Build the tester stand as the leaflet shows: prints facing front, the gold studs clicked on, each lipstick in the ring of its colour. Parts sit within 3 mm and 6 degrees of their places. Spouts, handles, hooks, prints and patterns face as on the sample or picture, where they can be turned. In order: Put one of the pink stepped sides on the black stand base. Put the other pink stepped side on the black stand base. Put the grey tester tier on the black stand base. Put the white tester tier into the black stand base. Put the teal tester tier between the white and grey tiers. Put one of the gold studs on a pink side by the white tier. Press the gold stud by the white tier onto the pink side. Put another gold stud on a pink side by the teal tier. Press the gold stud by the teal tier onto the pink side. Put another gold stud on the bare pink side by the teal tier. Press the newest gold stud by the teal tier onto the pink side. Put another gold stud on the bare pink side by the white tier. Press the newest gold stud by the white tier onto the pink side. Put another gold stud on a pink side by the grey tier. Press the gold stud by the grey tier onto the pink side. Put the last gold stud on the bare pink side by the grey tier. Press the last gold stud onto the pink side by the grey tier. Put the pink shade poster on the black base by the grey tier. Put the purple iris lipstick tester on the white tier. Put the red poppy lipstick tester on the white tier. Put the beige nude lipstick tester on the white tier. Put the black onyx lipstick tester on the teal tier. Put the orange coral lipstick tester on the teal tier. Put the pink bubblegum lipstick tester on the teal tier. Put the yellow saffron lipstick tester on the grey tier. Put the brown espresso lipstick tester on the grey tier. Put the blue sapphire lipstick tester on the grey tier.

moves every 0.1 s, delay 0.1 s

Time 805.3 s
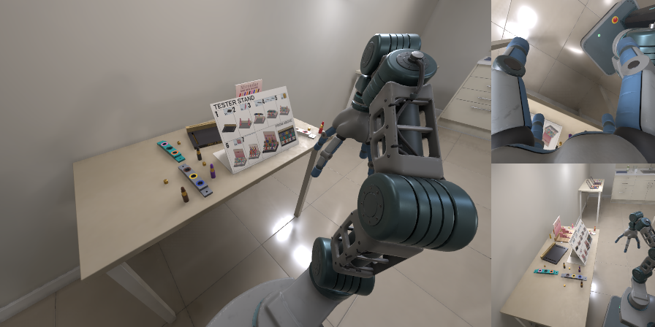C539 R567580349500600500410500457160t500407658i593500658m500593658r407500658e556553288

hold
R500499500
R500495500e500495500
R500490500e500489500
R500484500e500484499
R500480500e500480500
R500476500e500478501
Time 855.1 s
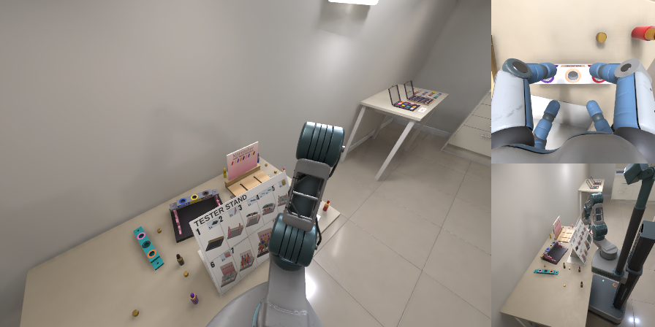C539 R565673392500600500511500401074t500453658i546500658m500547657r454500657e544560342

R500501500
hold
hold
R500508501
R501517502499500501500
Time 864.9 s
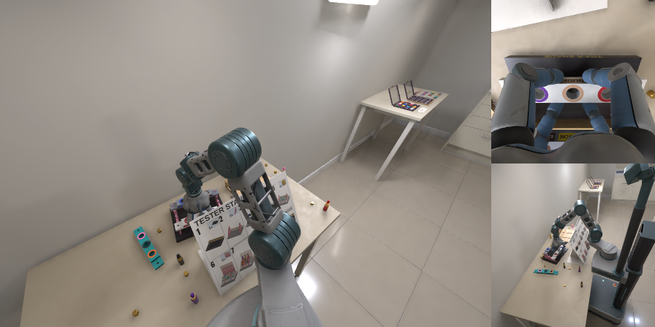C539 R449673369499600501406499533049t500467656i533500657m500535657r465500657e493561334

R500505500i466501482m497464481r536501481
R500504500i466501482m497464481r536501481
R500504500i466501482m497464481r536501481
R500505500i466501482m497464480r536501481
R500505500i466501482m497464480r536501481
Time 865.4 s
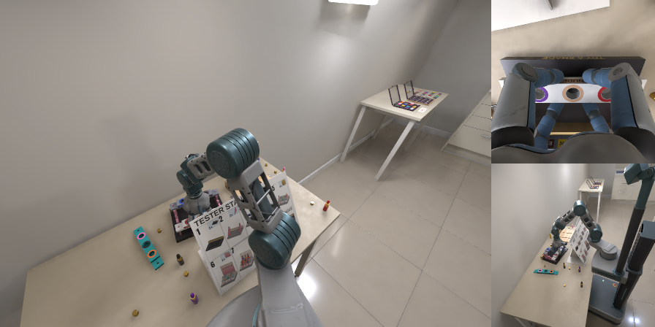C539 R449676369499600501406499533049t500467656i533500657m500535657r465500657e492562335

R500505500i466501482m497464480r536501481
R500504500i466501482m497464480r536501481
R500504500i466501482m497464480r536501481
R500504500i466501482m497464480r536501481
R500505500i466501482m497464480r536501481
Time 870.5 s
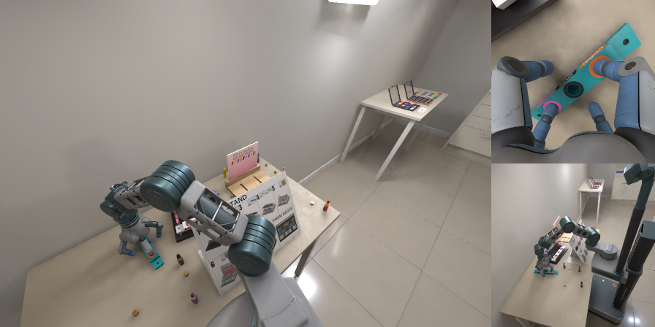C539 R396684342500600500430500429085t500448657i553500657m500552657r448500657e454579325

hold
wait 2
Rt500504500i495500500m500495500r505500500
hold
Rt500504500i500500501r500500501
Rt500504500i501500500m500495500r499500500
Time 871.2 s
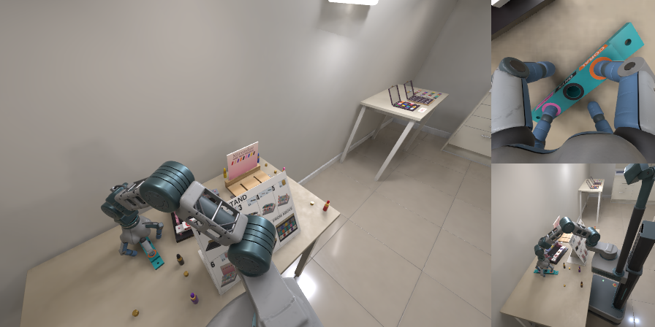C539 R395685342500600500430500429078t500452657i552500658m500549657r449500657e453579325

Rt500501500i496500499m500497500r504500500
Rt500507498i485500497m500488497r515500497
Rt500514497i473500494m500478494r526500494
Rt500518495i467500490m500472490r533500490
Rm500479492
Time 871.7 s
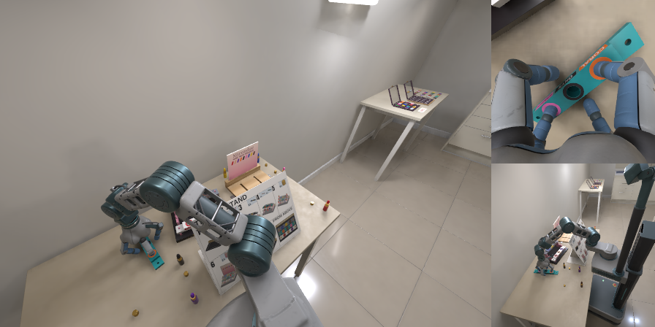C539 R396685342500600500430500429052t500462655i550500657m500534654r450500657e453579325

Rt500490503i494500500m500516505r506500500
Ri493500500m500523507r507500500
Ri492500500m500525507r508500500
Ri490500500m500510503r510500500
Ri489500499m500501500r511500499
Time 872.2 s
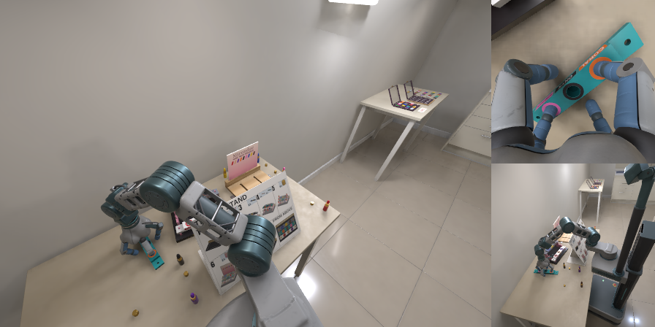C539 R395685342500600500430500429072t500456657i551500658m500547658r449500658e453579325

Ri488500499m500497499r512500499
Ri487500498m500509499r513500498
Rm500512501
Rm500512501
Rm500512500
Rm500512499
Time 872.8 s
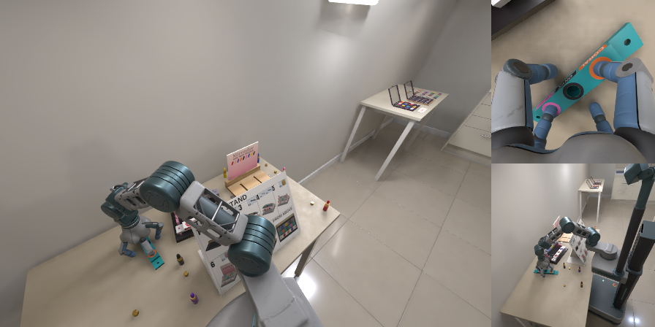C539 R395684342500600500430500429081t500456657i550500658m500556658r450500659e453579325

Rm500512499
hold
Rm500505500
hold
hold
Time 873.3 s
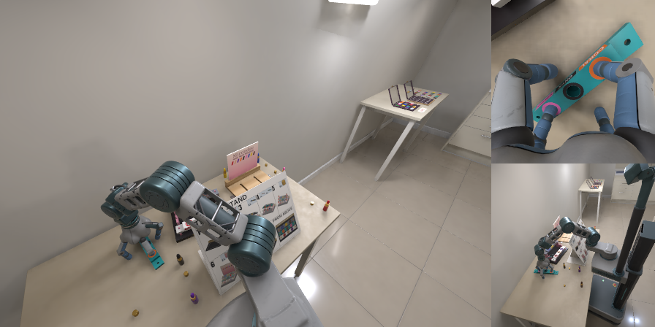C539 R395684342500600500430500429095t500456657i550500658m500570658r450500659e453579325

R501488500500502500500
R503475501500506500500
R508464506500515500500
R513460510500525500500
R516458513500530500500
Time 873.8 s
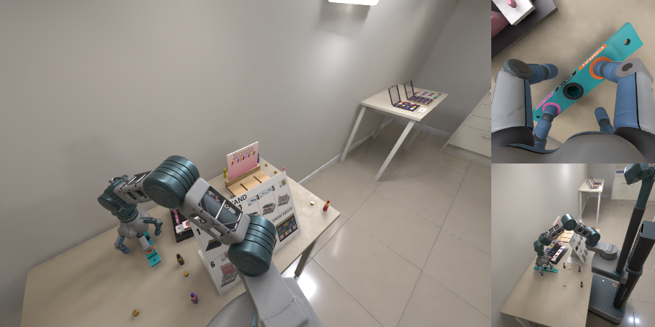C539 R399672344500600500417500445096t500456657i550500659m500570658r450500659e460572324

R517458512499531500500
R517459513499531500500
R518462514500531499500
R522471517500531499500
R526482520500532500500e522492506
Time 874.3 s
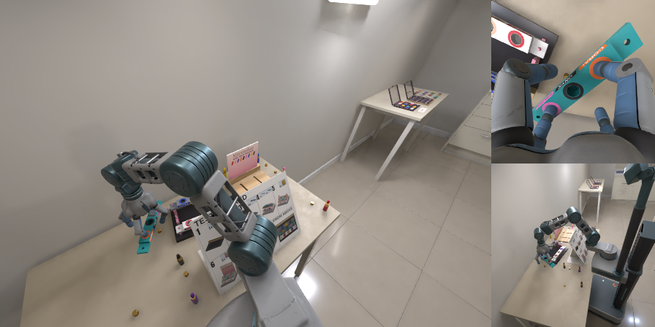C539 R408652352500600500400500498096t500456657i550500659m500570658r450500659e471564325

R531494524500532500500e523495510
R535503526500531500500
R536508526499530500500
R536509527499531500500
R536508528500531499500
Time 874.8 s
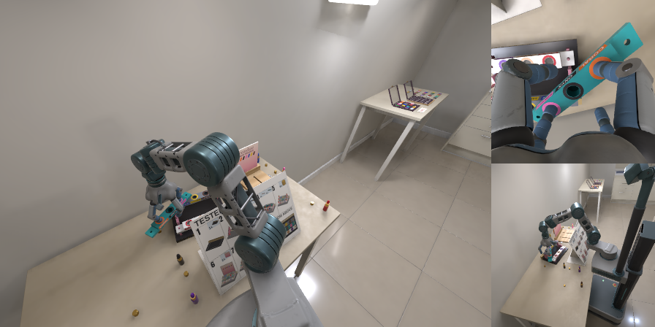C539 R424653363499600500412500547096t500456657i550500659m500570658r450500659e481561328

R536508527500531499500
R536508527500530500500
R534509525500528500500
R525512518500522500500
R513515510500513500500
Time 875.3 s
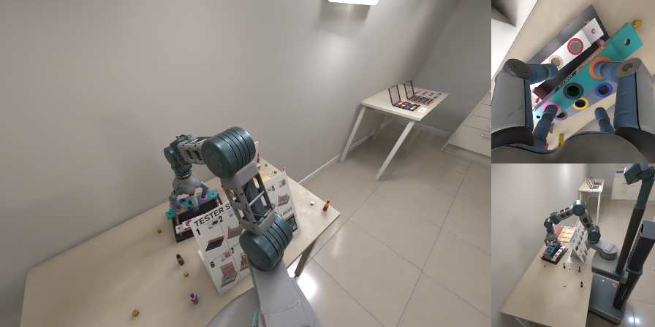C539 R442658378500600500451500587096t500456657i550500659m500570658r450500659e490561334

R505514504501506500500
R502510501
hold
R500501500
hold
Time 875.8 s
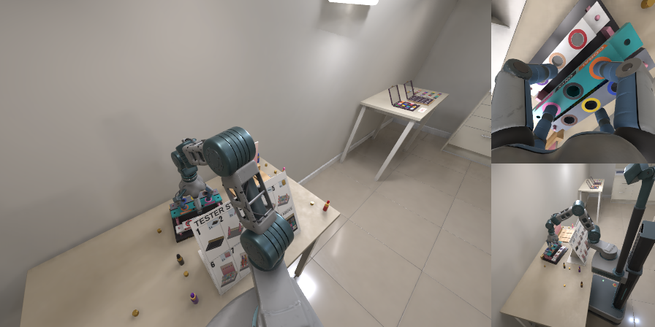C539 R444663379500600501456499590096t500456657i550500659m500571658r450500659e490561336

hold
R500501500
R499503500499500499500
R499505500
R499505500499500499500
R500505500
R501506500
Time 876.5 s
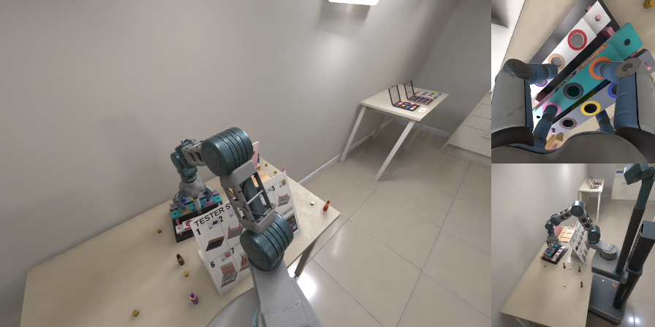C539 R444665379501600499456501590096t500456657i550500659m500571658r450500659e488563337

R500506500
R500505500
R500505500
R500506500
R500506500
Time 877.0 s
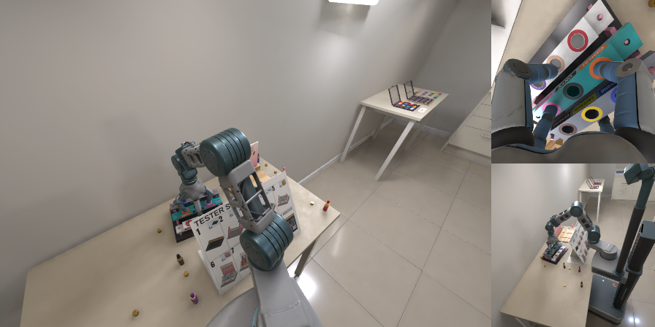C539 R444668379501600499456501590096t500456657i550500659m500571658r450500659e487564338

R501505500
R501505500
R500505500
R500499500
Rm500503501
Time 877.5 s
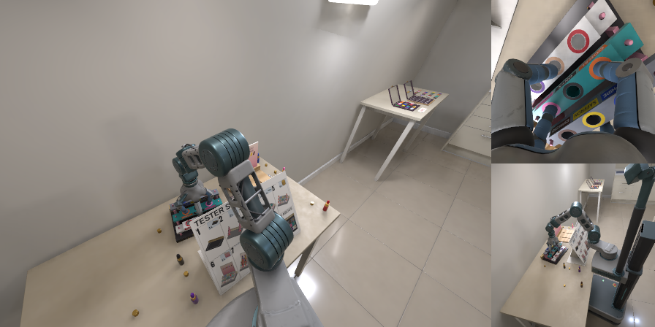C539 R444671379501600499456501590096t500456657i550500658m500571658r450500659e486564339

hold
Rm500504501
Rm500504500
Rm500505500
Ri503500500m500505500r497500500
Ri505500500m500505500r495500500
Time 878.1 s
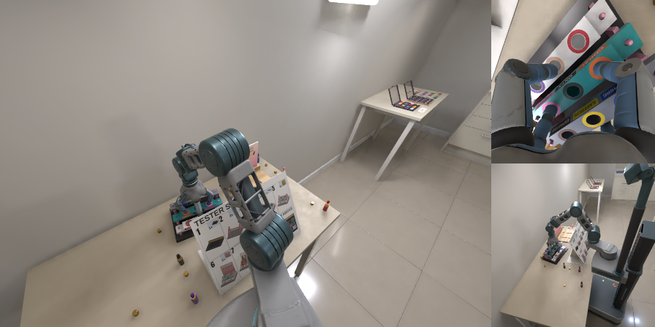C539 R444670379501600499456501590102t500456657i550500658m500577659r450500659e487564339

Ri506500500m500504500r494500500
Rm500504500
Ri502500500m500504500r498500500
Rm500505499r499500500
Ri501500500m500505499
Rm500505499r501500500
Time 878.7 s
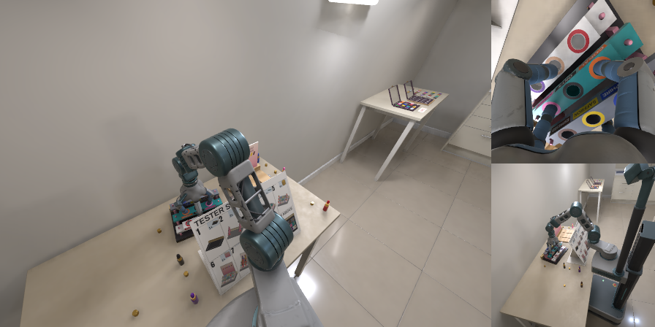C539 R444670379501600499456501590110t500456657i553500658m500585658r447500659e487564339

Ri499500500
Rr502500500
R500501500r501500500
hold
Rr499500500
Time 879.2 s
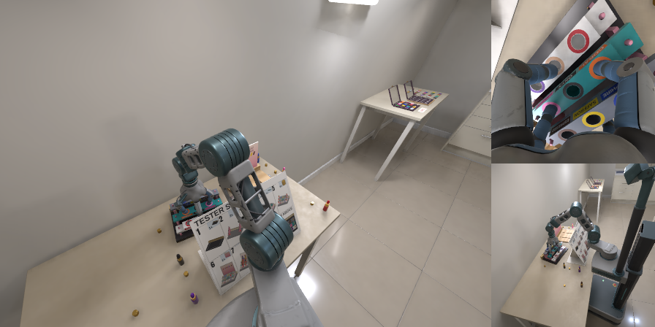C539 R444670379501600499456501590114t500456657i553500658m500589658r448500659e487564339

Ri500500499
R500496500i501500499
R500485500
R500474500
R501466500r500500499
R500464500
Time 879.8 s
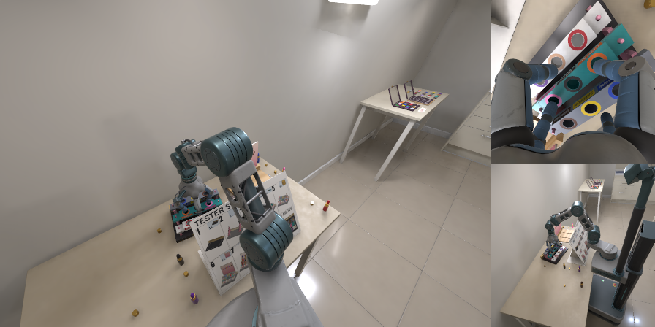C539 R444663379501600499456501590114t500456657i553500658m500589658r447500659e488562337

R500469501
R500479500
R500490500r499500500
hold
hold
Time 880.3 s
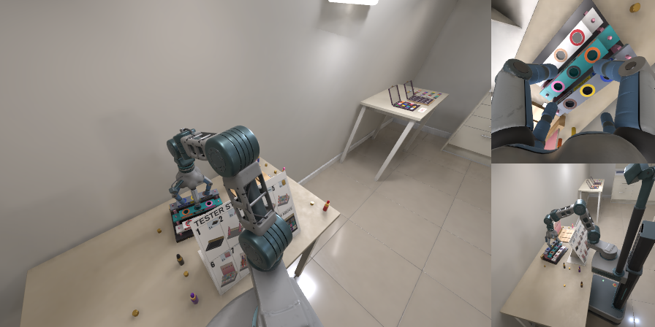C539 R444652379501600499456501590114t500456657i554500657m500589658r447500658e492559333

hold
Rt500495502i508500501m500501500r492500501
Rt500482504i530500501m500502500r470500500
Rt500464503i548500495m500503500r448500492
Rt500462500i557500484m500504500r449500489
Rt500469496i544500481r461500486
Rt500483496i526500485r476500487
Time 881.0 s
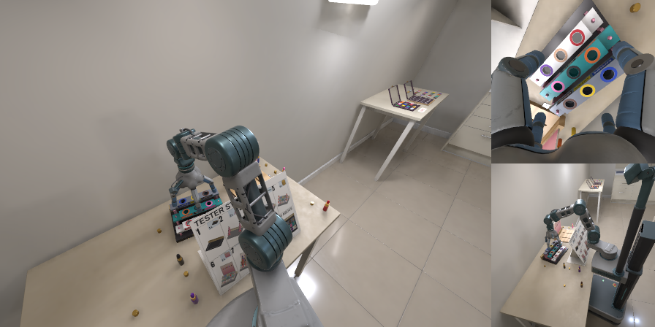C539 R444652379501600499456501590155t500418661i604500652m500593657r397500652e492559333

Ri513500491r486500490
Ri506500495r490500492
Rt500502500i504500497m500496500
Rt500512500m500488500
Rt500512500m500488500
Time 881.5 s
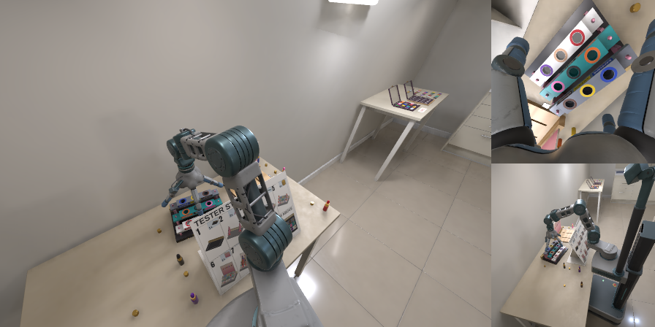C539 R444652379501600499456501590160t500408658i624500639m500592658r377500639e492559333

Rt500511500m500489500
Rt500511500m500489500
Rt500511500m500489500
Rt500511500m500489500
Rt500511500m500489500
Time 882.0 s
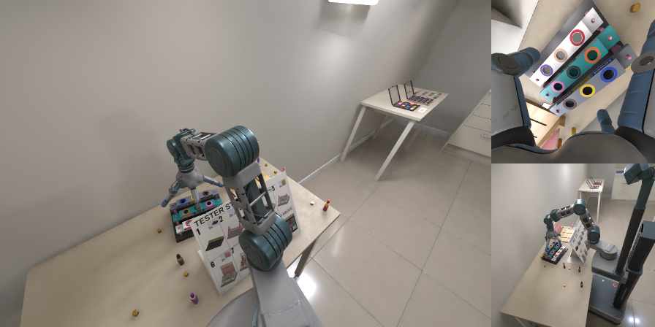C539 R444652379501600499456501590127t500428658i624500638m500574658r376500639e492559333

Rt500511500m500489500
Rt500511500m500489500
Rt500511500m500489500
Rt500512500m500489500
Rt500512500m500488500
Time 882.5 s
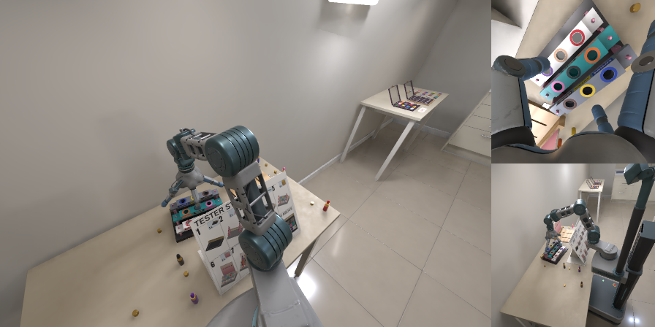C539 R444652379501600499456501590095t500444658i624500638m500559658r376500639e492559333

Rt500512500m500488500
Rt500513500m500488500
Rt500513500m500487500
Rt500513500m500487500
Rt500513500m500487500
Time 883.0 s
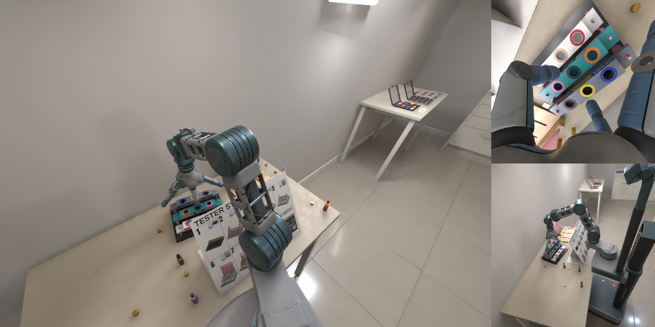C539 R444652379501600499456501590059t500464658i624500638m500541658r376500639e492559333

Rt500511500m500487500
Rt500506499m500487499
Rt500503499m500495499
Rt500509496i498500502m500488495r502500501
Rt500502500i500500499m500497499r500500499
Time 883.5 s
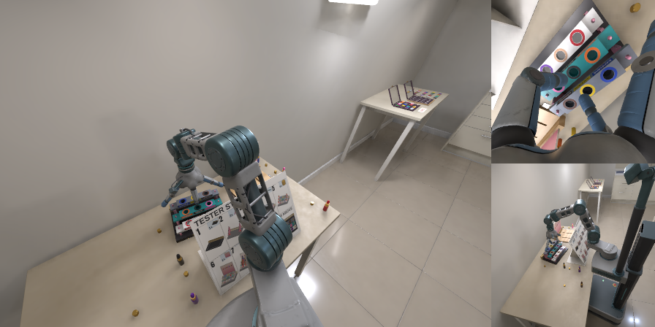C539 R444652379501600499456501590031t500476657i624500638m500526657r376500639e492559333

Rt500508497i498500502m500486495r502500502
Rt500511494i495500504m500480490r505500504
Rt500499501i501500499m500502501r499500499
Rt500493504m500509505
hold
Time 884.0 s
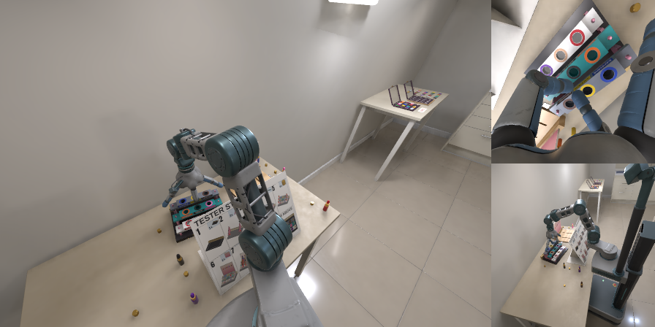C539 R444652379501600499456501590008t500485654i621500641m500512652r379500641e492559333

Rt500495502
Rm500503501
hold
hold
R497495493500497500500
R494491485500493500500
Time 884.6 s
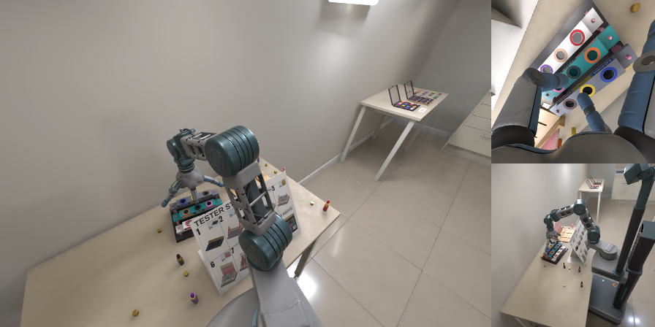C539 R444651378501600499455501589027t500477658i624500638m500523657r376500638e492559332

R489496472500488500500
R486505463500484500500
R484511458500482500500
R484511456499481500500
R484511455499481501500
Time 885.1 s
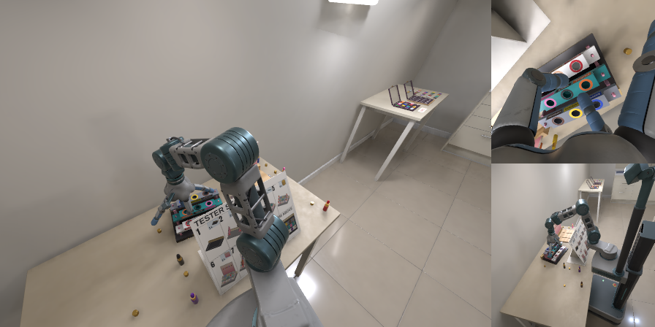C539 R437653360501600500432501573027t500477658i624500638m500523657r376500638e491557325

R484511456500481501500
R484511456500481500500
R485510457500482500500
R491510458499482500500
R500510460499481500500
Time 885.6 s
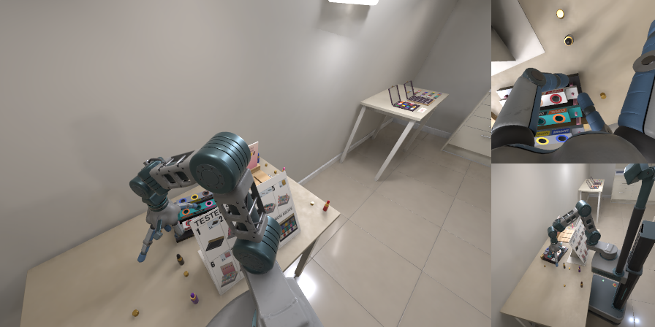C539 R429659337501600500411501546027t500477658i624500638m500523657r376500638e487556318

R511509462499481501500
R520509464500481501500
R528509467500482500500
R530511471500482500500
R523518479499484500500
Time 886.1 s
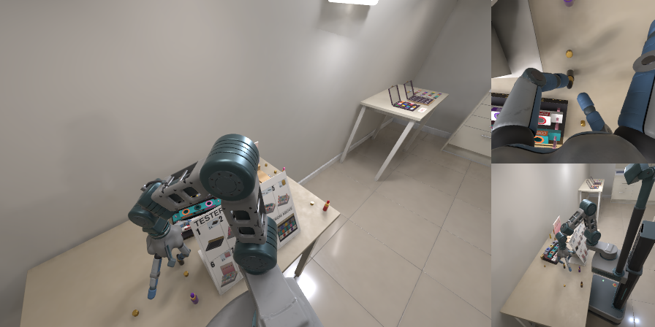C539 R440664319500600501401500514027t500477658i624500638m500523657r376500638e496553312

R514525487499486500500
R506528494499489500500e485506504
R502527498500491500500e483508505
R501520501500495500500
R500512501
